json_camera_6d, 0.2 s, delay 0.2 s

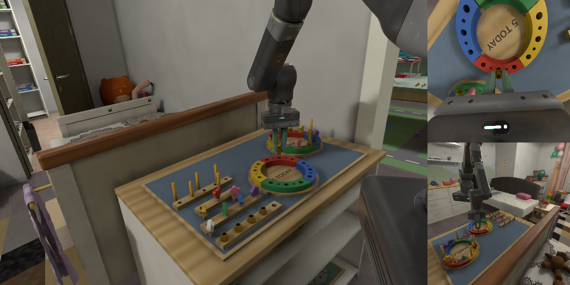R 214 14 849, 9 92 39, -99 10 -2, 14. Base. Camera 439, -9 -92 -39
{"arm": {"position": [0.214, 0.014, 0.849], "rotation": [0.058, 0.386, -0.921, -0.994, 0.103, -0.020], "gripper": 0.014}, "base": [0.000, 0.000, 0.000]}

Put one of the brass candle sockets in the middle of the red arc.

{"arm": {"position": [0.214, 0.019, 0.851], "rotation": [0.059, 0.387, -0.920, -0.994, 0.103, -0.020], "gripper": 0.000}, "base": [0.000, 0.000, 0.000]}
